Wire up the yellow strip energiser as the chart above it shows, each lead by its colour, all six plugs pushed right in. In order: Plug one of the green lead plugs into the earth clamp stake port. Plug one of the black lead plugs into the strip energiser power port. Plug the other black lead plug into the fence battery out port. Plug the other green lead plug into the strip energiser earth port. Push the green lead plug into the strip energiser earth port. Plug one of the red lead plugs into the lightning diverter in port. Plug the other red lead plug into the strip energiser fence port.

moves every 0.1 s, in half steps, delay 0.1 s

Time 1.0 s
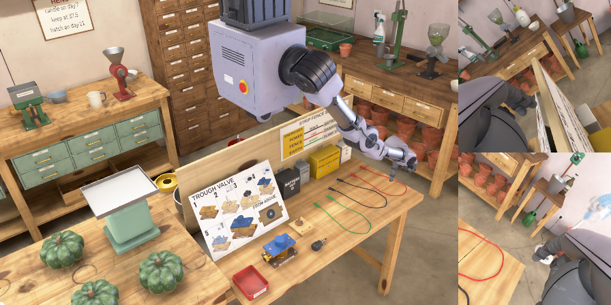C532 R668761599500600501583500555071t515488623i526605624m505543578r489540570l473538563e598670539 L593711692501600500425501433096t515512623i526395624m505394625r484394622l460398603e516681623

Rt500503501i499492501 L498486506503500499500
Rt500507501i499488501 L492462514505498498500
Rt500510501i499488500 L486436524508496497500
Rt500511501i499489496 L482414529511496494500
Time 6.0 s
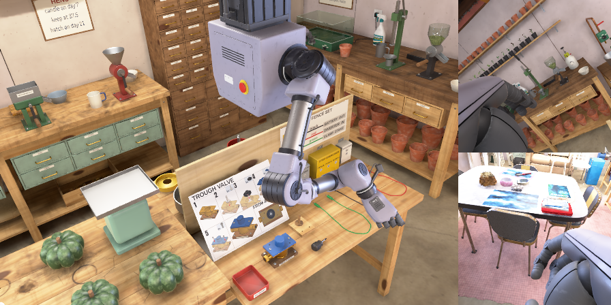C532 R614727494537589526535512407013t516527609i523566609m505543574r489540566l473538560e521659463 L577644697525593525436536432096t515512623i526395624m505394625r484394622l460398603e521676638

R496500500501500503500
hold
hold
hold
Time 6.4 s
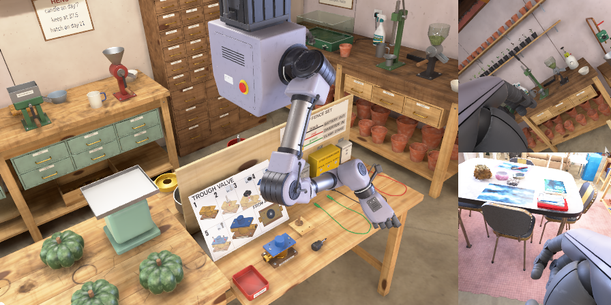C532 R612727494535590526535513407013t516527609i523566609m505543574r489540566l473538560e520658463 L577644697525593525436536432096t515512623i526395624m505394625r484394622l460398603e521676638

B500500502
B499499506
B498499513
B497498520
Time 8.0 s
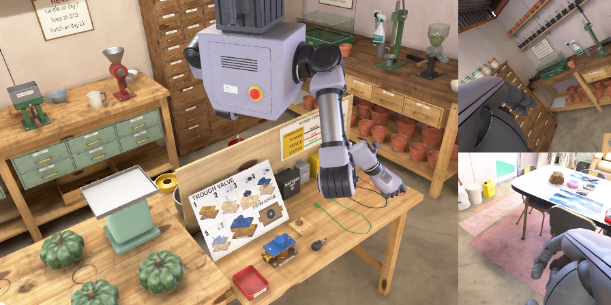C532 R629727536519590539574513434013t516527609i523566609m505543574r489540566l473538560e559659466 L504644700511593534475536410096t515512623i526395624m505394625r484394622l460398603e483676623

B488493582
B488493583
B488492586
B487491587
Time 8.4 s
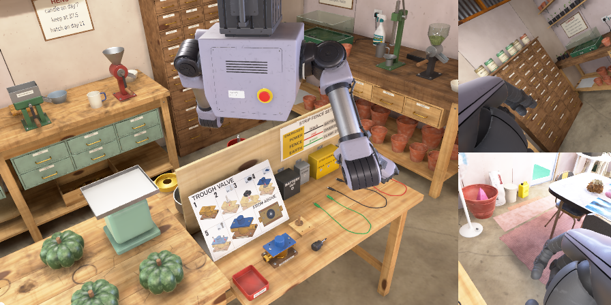C532 R629727560509590543588513454013t516527609i523566609m505543574r489540566l473538560e578659474 L467644688502593536498536407096t515512623i526395624m505394625r484394622l460398603e466676609

B488492584
B488492584
B488492583
B488492582
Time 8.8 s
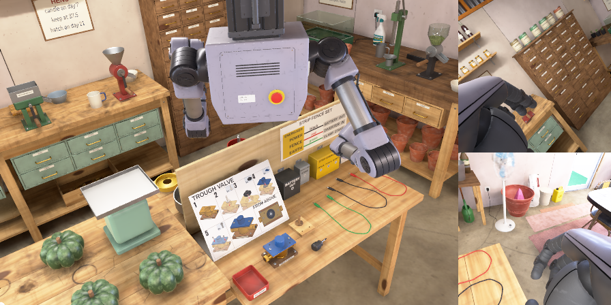C532 R622727586497590543597513481013t516527609i523566609m505543574r489540566l473538560e599659492 L430644663492593535524536410096t515512623i526395624m505394625r484394622l460398603e451676584

B488493578
B489493575
B490493571
B490494568
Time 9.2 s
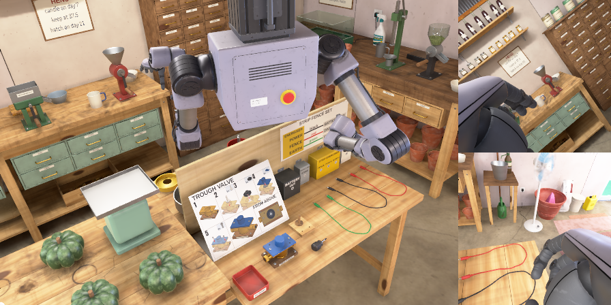C532 R612727603488590542599513500013t516527609i523566609m505543574r489540566l473538560e608659504 L409644640485593533542536417096t515512623i526395624m505394625r484394622l460398603e446676569

B491495562
B491495558
B492495552
B493496547
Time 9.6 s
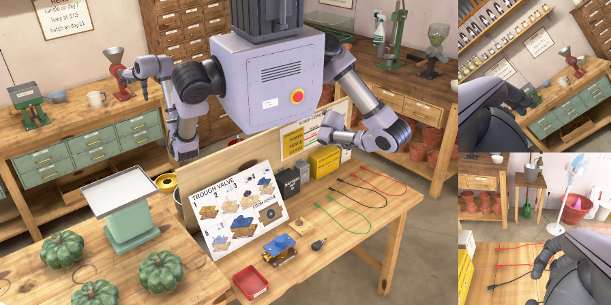C532 R600727617480590538597513521013t516527609i523566609m505543574r489540566l473538560e616659522 L394644613479593529558536427096t515512623i526395624m505394625r484394622l460398603e443676548

B494496541
B495497534
B496498527
B497498521
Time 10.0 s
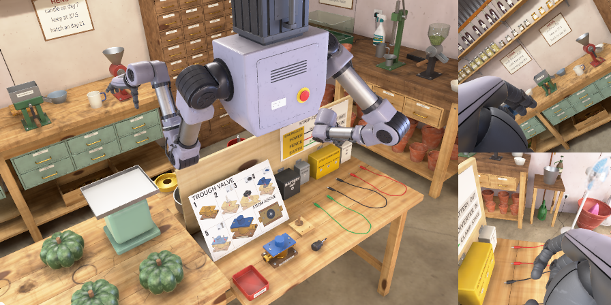C532 R592727624476590536594513530013t516527609i523566609m505543574r489540566l473538560e618658529 L388644599476593527565536433096t515512623i526395624m505394625r484394622l460398603e444676540

B498498514
B499499507
hold
hold
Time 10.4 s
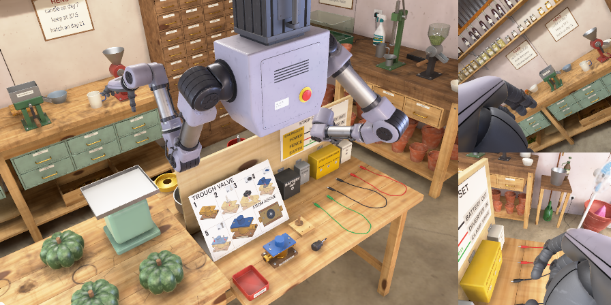C532 R590727626475590535593513534013t516527609i523566609m505543574r489540566l473538560e619658534 L386644593475593526567536435096t515512623i526395624m505394625r484394622l460398603e444676536

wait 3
R500502500 L500502500
R500510500e500510500 L500510500e500510500
R500520500e500522500 L500520500e500522500
R500530500e502532501 L500532500e499532502
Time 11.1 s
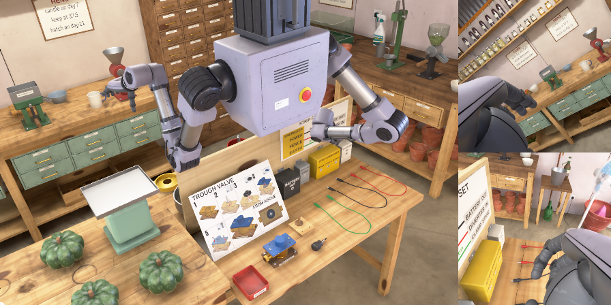C532 R590729626475590535593513534013t516527609i523566609m505543574r489540566l473538560e619661533 L386646593475593526567536435096t515512623i526395624m505394625r484394622l460398603e445679536

R500538500e500538500 L500538500e500538500
R500546500e496544498 L500546500e502544494
R500552500e494546498 L500550500e506546492
R500548500e496544498 L500548500e504544495
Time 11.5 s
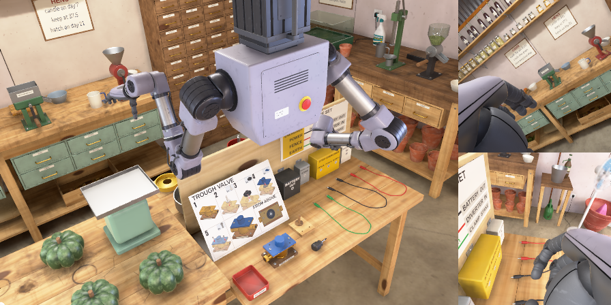C532 R590738626475590536593513534013t516527609i523566609m505543574r489540566l473538560e618670533 L386655593475593526567536435096t515512623i526395624m505394625r484394622l460398603e445688535

R501542498e500542500 L500542500e501542498
R500540500e500540500 L500540500e500540500
R500542500e500542500 L500542500e501542498
R500538500e500540500 L500540500e500540500
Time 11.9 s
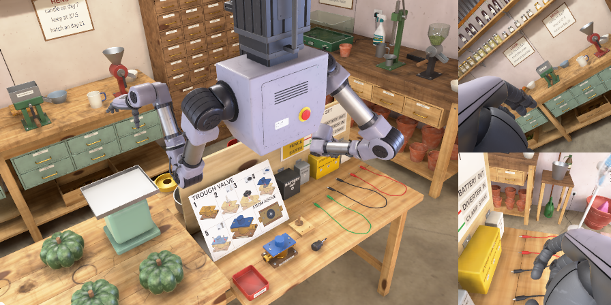C532 R590747626475590535593513534013t516527609i523566609m505543574r489540566l473538560e618677533 L386663593475593526567536435096t515512623i526395624m505394625r484394622l460398603e445695535

R500540500e500540500 L500540500e500540500
R500540500e500540500 L500540500e500540500
R500538500e502538501 L500538500e499538502
R500540500e500540500 L500540500e500542500
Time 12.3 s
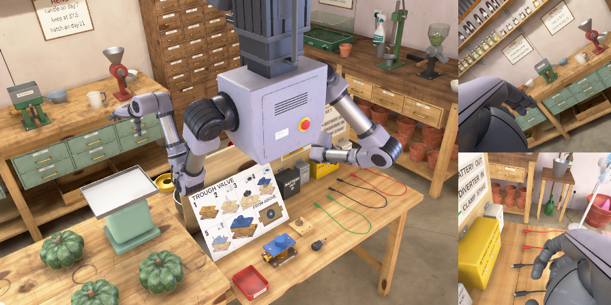C532 R590755626475590535593513534013t516527609i523566609m505543574r489540566l473538560e618685533 L386672593475593526567536435096t515512623i526395624m505394625r484394622l460398603e445703535

R500540500e500540500 L500540500e499540502
R500540500e500540500 L500540500e500540500
R500538500e502538501 L500538500e499540502
R500540500e502540501 L500540500e499542502
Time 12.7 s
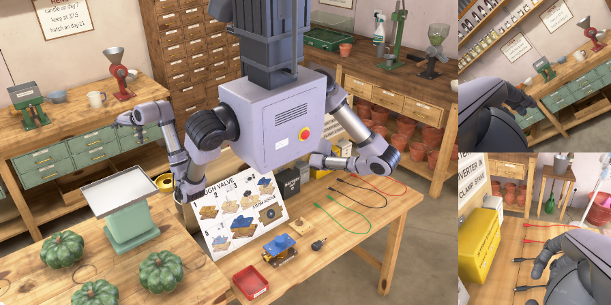C532 R590765626475590535593513534013t516527609i523566609m505543574r489540566l473538560e618696533 L386682593475593526567536435096t515512623i526395624m505394625r484394622l460398603e445714535

R500540500e500542500 L500540500e500542500
R500542500e500542500 L500542500e500542500
R500542500e500540500 L500542500e500542500
R500542500e500542500 L500542500e500542500
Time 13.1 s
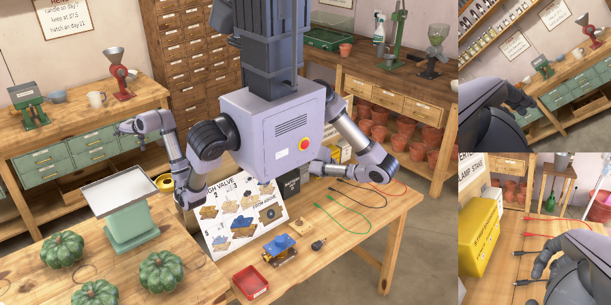C532 R590774626475590535593513534013t516527609i523566609m505543574r489540566l473538560e618705533 L386691593475593526567536435096t515512623i526395624m505394625r484394622l460398603e445723535

R500542500e500542500 L500542500e500542500
R500538500e502540501 L500538500e498540504
R500532500e506536500 L500530500e494536508
R500522500e508528501 L500522500e494528508
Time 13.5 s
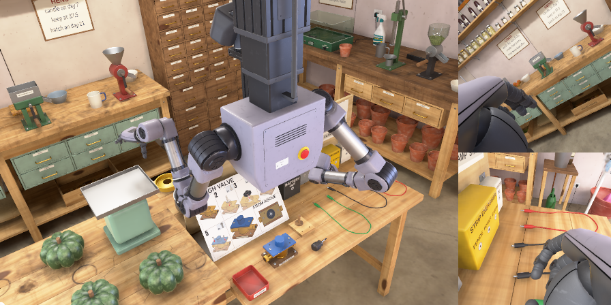C532 R590782626475590535593513534013t516527609i523566609m505543574r489540566l473538560e618712533 L386699593475593526567536435096t515512623i526395624m505394625r484394622l460398603e445730535

R500512500e504516502 L500512500e496516505
hold
hold
hold
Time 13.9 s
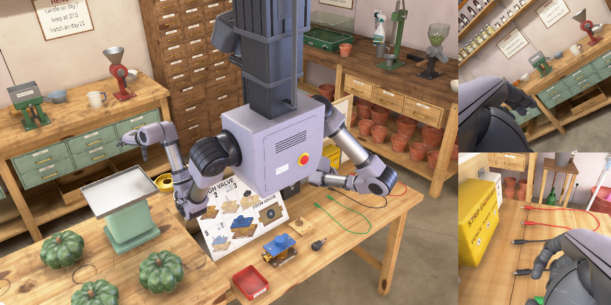C532 R590784626475590535593513533013t516527609i523566609m505543574r489540566l473538560e619716533 L386701593475593526567536435096t515512623i526395624m505394625r484394622l460398603e444734537

hold
L500502500
R499508491
R497518475498502499500
R496530457497506497500
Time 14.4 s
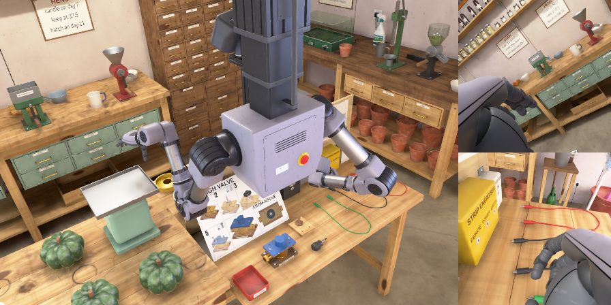C532 R589786624475590535594513533013t516527609i523566609m505543574r489540566l473538560e617716531 L386702593475593526567536435096t515512623i526395624m505394625r484394622l460398603e445734537

R494542441497508497500
R492548434496508498500
R494550430497508497500
R495542439497506497500
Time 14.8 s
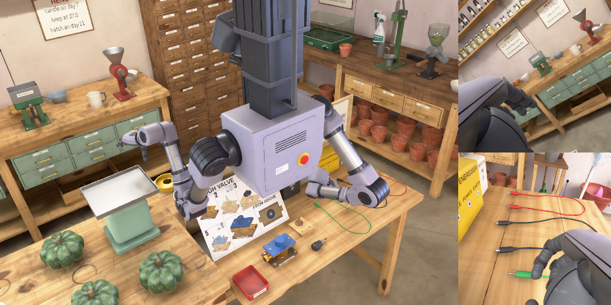C532 R588796610479592534596511527013t516527609i523566609m505543574r489540566l473538560e605718519 L386702593475593526567536435096t515512623i526395624m505394625r484394622l460398603e445734537

R495532455498504499500
R498518478498502499500
R499508491
hold
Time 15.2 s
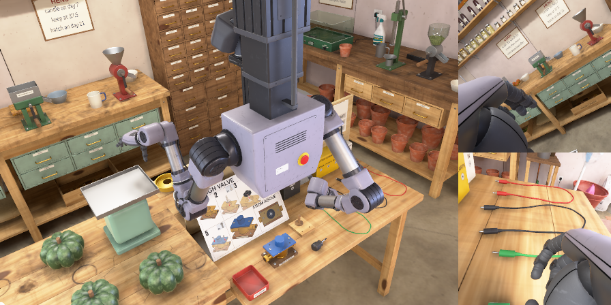C532 R587800604481592534596511525013t516527609i523566609m505543574r489540566l473538560e600717514 L386702593475593526567536435096t515512623i526395624m505394625r484394622l460398603e445734537

hold
hold
R489514517500504500500
R476528531502508501500
R472538532
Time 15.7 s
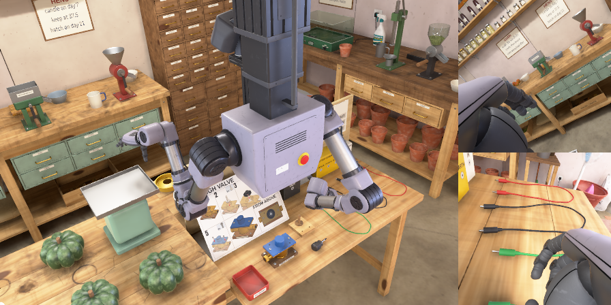C532 R586802606482592534597511523013t516527609i523566609m505543574r489540566l473538560e597722517 L386702593475593526567536435096t515512623i526395624m505394625r484394622l460398603e445734537

R481540520500504500500
R492540510
R498534504
R500522500
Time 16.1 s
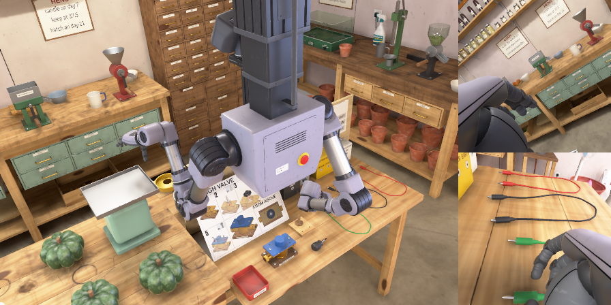C532 R582810610482592535597511520013t516527609i523566609m505543574r489540566l473538560e593726521 L386702593475593526567536435096t515512623i526395624m505394625r484394622l460398603e445734537

hold
hold
Rt500502500i500499501
Rt500505500i500496501
hold
